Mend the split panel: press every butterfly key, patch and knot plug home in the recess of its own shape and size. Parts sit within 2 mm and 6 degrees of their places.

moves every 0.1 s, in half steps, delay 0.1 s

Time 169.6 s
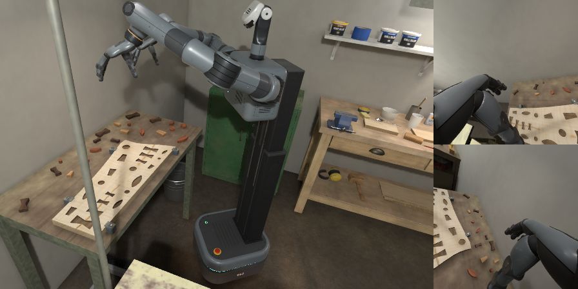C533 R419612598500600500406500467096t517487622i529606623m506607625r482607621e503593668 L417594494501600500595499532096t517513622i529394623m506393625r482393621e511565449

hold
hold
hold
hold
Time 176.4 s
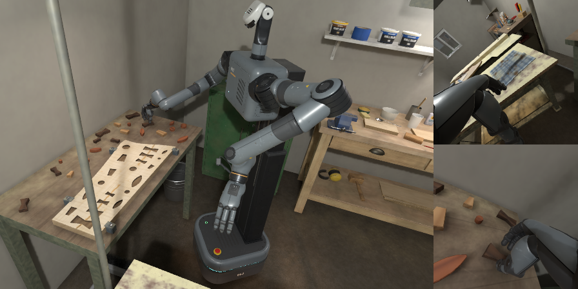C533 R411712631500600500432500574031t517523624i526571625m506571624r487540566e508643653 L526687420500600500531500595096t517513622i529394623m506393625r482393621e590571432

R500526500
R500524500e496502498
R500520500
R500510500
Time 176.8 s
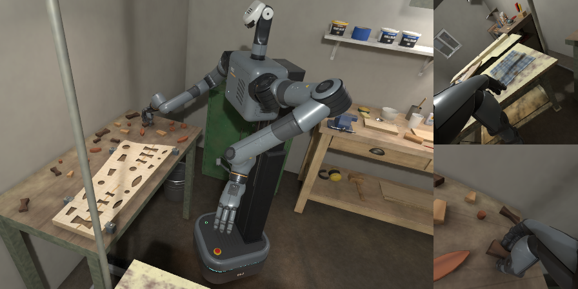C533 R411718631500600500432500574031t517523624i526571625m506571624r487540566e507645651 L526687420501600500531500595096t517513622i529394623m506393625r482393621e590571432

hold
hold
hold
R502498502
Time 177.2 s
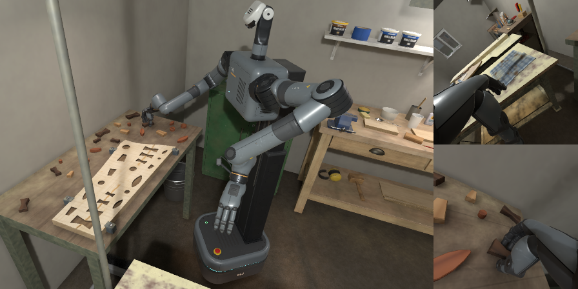C533 R411718631499600499432500573031t516523624i526571625m506571624r487540566e507645651 L526687420500600500531500595096t517513622i529394623m506393625r482393621e590571432

R502492502t501503500i500498500m500498500
Rt500508500i499492500m500492500
R500494500t500506500i499493500m500494500
Rt500505499i500498500m500498500
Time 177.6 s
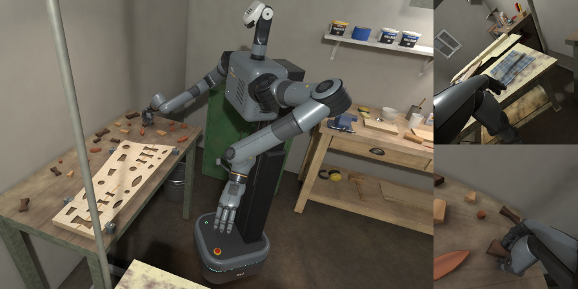C533 R411717631500600500432500573022t517528624i525567625m506567625r487540566e507645652 L526687420501600500531500595096t517513622i529394623m506393625r482393621e590571432

Rt500501500i500498500m500499500
Rt500504500i500495500m500495500
Rt500503500i500495500m500495500
Rt500499500i500499500m500498500
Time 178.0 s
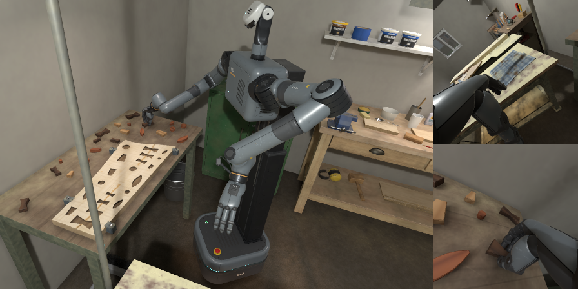C533 R411717631500600500432500574016t517530624i525563625m506563625r487540566e507645652 L526687420500600500531500595096t517513622i529394623m506393625r482393621e590571432

Rt500505498i500498499m500499499
Rt501511497i500496498m500497498r500500497
Rt501515496i500494498m500495498
Rt501513496r500500497
Ri499493498m500494497r500500497
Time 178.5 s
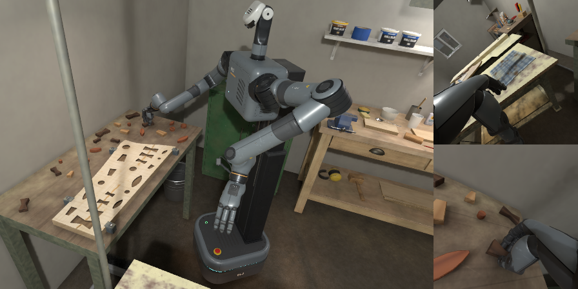C533 R411717631500600500432500573015t517532623i525562624m506563625r487540564e507645652 L526687420500600500531500595096t517513622i529394623m506393625r482393621e590571432

Rr500500497
hold
Rm500494498r500500497
hold
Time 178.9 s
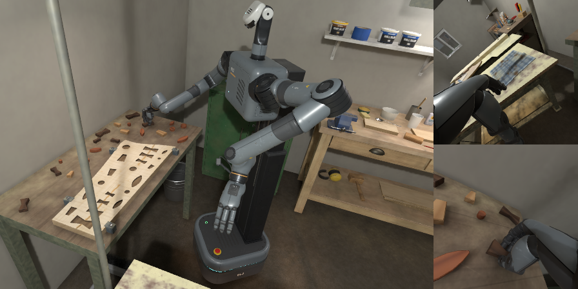C533 R411717631500600500432500574014t517532623i525562624m506563624r487540561e507645652 L526687420500600500531500595096t517513622i529394623m506393625r482393621e590571432

hold
R500472498500494500500t502512497r500501498
R500444494500484500500
R506440470500466500500
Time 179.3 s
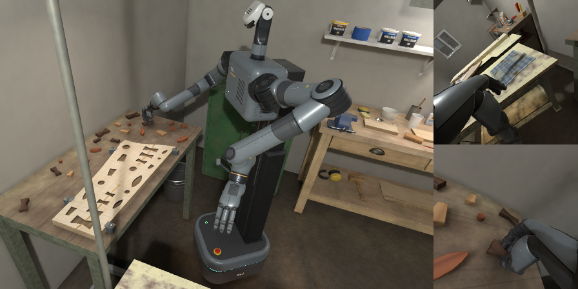C533 R411713631499600500430500571014t517532623i525562624m506563624r487541558e508644653 L526687420501600500531500595096t517513622i529394623m506393625r482393621e590571432

R512450443498448500500r500501499
R516470419498440500500e502466524
R517490403500438500500e493476514
R519500401500436500500
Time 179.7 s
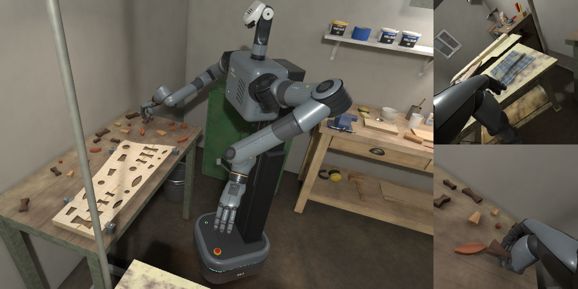C533 R414704617499600500408500539014t517532623i525562624m506563624r487542557e509636659 L526687420500600500531500595096t517513622i529394623m506393625r482393621e590571432

R519500403498436500500
R519500405498438500500
R517500407498438500500
R517500405498436500500
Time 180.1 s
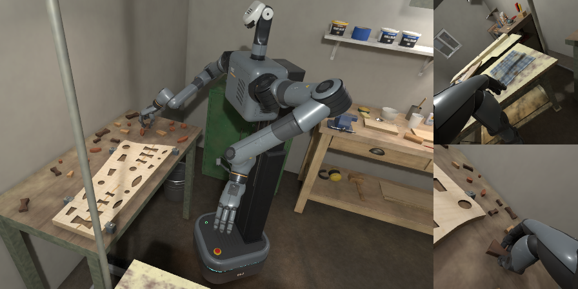C533 R418704596500600500400500492014t517532623i525562624m506563624r487542557e506634660 L526687420500600500531500595096t517513622i529394623m506393625r482393621e590571432

R517500405498436500500
R517500407500436500500
R517500407500436500500
R517500403498436500500
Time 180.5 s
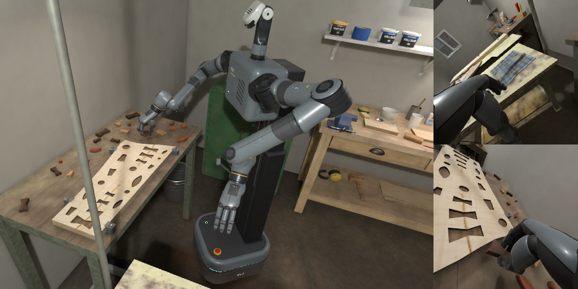C533 R422704575500600500416500446014t517532623i525562624m506563624r487542557e498631657 L526687420500600500531500595096t517513622i529394623m506393625r482393621e590571432

R517500401498438500500
R519500399500440500500
R519498401500442500500
R516500411500450498500
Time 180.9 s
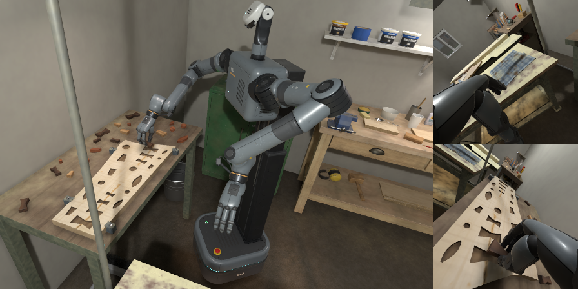C533 R426704553499600500450499414014t517532623i525562624m506563624r487542557e484630649 L526687420500600500531500595096t517513622i529394623m506393625r482393621e590571432

R513502427500460498500e449490450
R507514458500474500500
R501522486500486500500
R502518498498494500500
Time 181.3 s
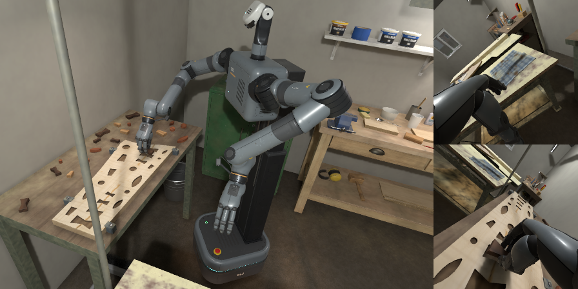C533 R428707540500600500474500404014t517532623i525562624m506563624r487542557e474628638 L526687419501600500531500595096t517513622i529394623m506393625r482393621e590571432

hold
hold
R500498500500500500500
hold
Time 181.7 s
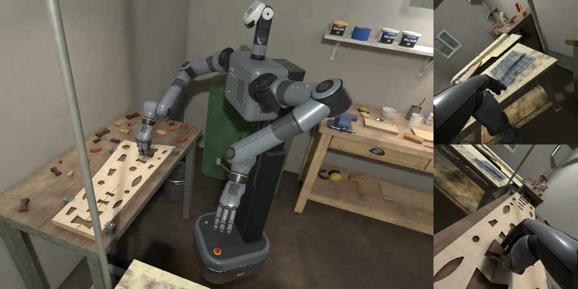C533 R429708540500600499475499403014t517532623i525562624m506563624r487542557e473629637 L526687420500600500531500595096t517513622i529394623m506393625r482393621e590571432

hold
hold
R498502502500498500500
R496504502498496500500
R496504500
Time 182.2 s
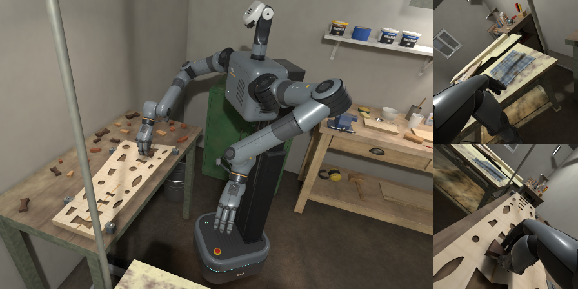C533 R428708540500600499476499403014t517532623i525562624m506563624r487542557e473629637 L526687420500600500531500595096t517513622i529394623m506393625r482393621e590571432

R498504500
R502506500
R502508500
R500508500
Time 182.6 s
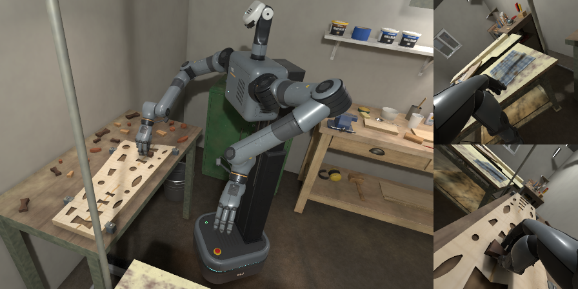C533 R428709540500600498477498403014t517532623i525562624m506563624r487542557e473629637 L526687420500600500531500595096t517513622i529394623m506393625r482393621e590571432

R500508500
R500506500
hold
L500500500
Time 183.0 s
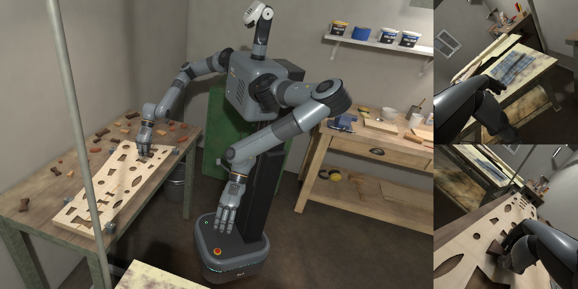C533 R428711540500600498477499403014t517532623i525562624m506563624r487542557e473630636 L526687420500600500531500595096t517513622i529394623m506393625r482393621e590571432

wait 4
R500500500t501506498i500497499m500497499
R500502500t500499500i500499500m500499500
Ri500501500m500501500
R500500500t500499500i500502500m500502500
R500496500t500499500i500503500m500503500
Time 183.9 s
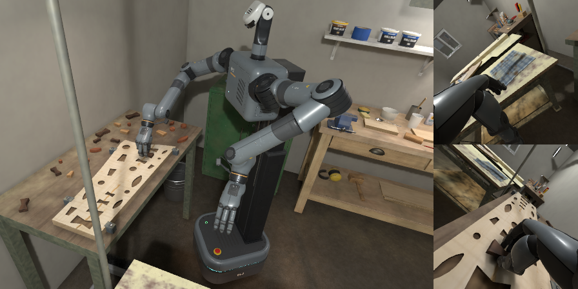C533 R428711540500600498477498403017t517530623i525563625m506563625r487542557e473630636 L526687420500600500531500595096t517513622i529394623m506393625r482393621e590571432

R500494500t500497500i500503500m500503500
R502488502t500497500i500503500m500503500
R502482504t500497500r500499504
R505482514i500502500r500499505
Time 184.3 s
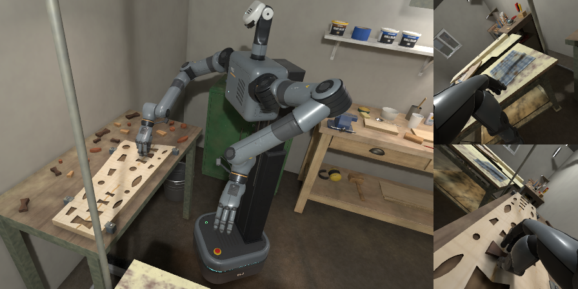C533 R428710540500600498477498403022t517528623i525566625m506567625r487542557e473629637 L526687420500600500531500595096t517513622i529394623m506393625r482393621e590571432

R506488525502500500500r500499505
R506500525r500500506
R505508514r500499505
R502514506
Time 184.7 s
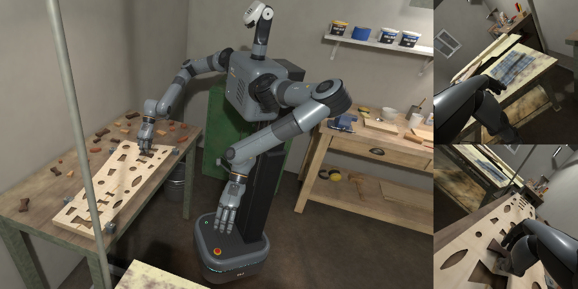C533 R429707544500600499477499403025t517526623i525568625m506568625r487541563e474627640 L526687420500600500531500595096t517513622i529394623m506393625r482393621e590571432

R500518502
hold
hold
hold
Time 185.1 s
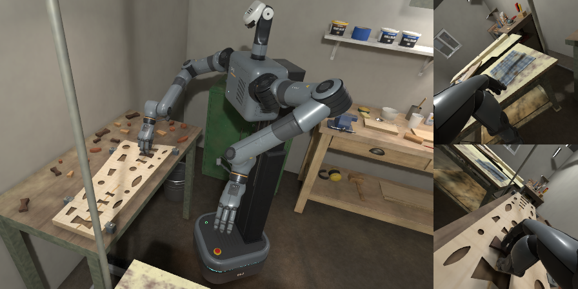C533 R429709545500600499477499403024t517526623i525567624m506567624r487540566e475627640 L526687420500600500531500595096t517513622i529394623m506393625r482393621e590571432

R505490514502502498500t500497500i500505500m500504500
R510472533502504498500t500491500i501512500m500511500
R516472559500506500500t500491500i501510500
R526490588500508500500i501506500m500506500
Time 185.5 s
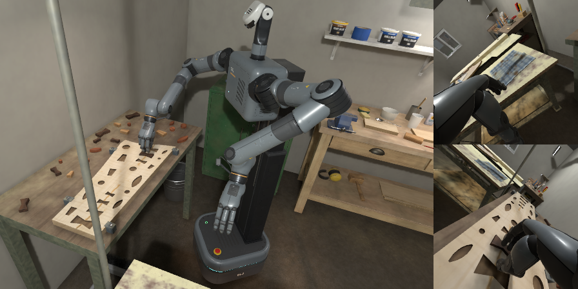C533 R430706548500600499476499403031t517523623i526571624m506571624r487540566e476625644 L525688419501600500531500595096t517513622i529394623m506393625r482393621e590571432

R529498600500510500500i500501500
R529500602500512500500
R529502600500512500500
R527500598500512500500
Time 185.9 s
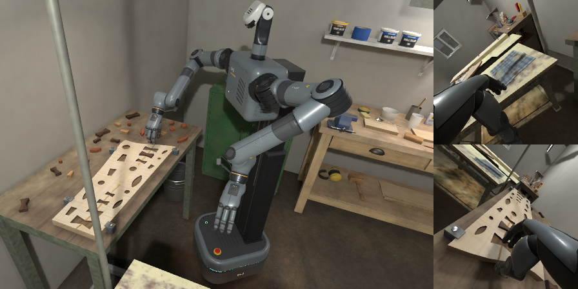C533 R436705569500600499468499405044t517517623i526577624m506577624r487540566e486614657 L526687420500600500531500595096t517513622i529394623m506393625r482393621e590571432

R527500600500512498500
R529500600500512498500
R531500600502512500500
R527502596502510500500
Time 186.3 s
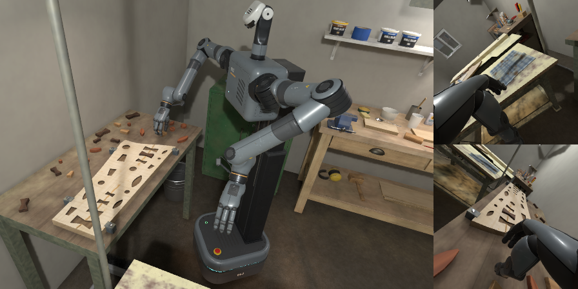C533 R442705591500600499460499408044t517517623i526577624m506577624r487540566e495599665 L526687420500600500531500595096t517513622i529394623m506393625r482393621e590571432

R521502574500508500500
R512500551500506500500
R511500543502504498500
R511502541500504498500
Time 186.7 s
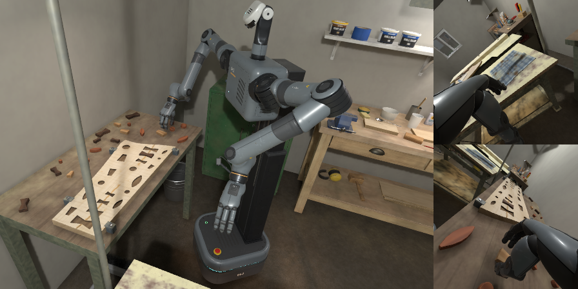C533 R447705608499600500454499411044t517517623i526577624m506577624r487540566e499587666 L526687420500600500531500595096t517513622i529394623m506393625r482393621e590571432

R513502543498504498500e508486499 Le504504502
R514512553498504498500e514498503
R518520553498504496500e512510503
R515526535498504498500e506516504
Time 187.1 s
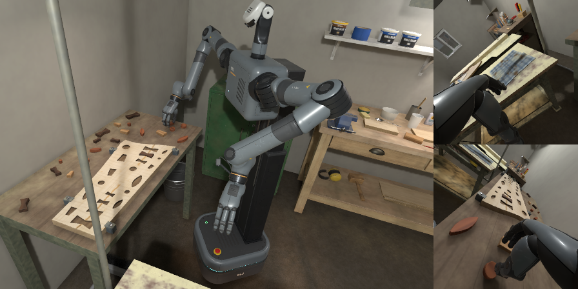C533 R449706618498600500450500414044t517517623i526577624m506577624r487540566e501584666 L525688419500600500531500595096t517513622i529394623m506393625r482393621e590572432

R505528512e498526504
R500518500e496520502
Re498508500
hold
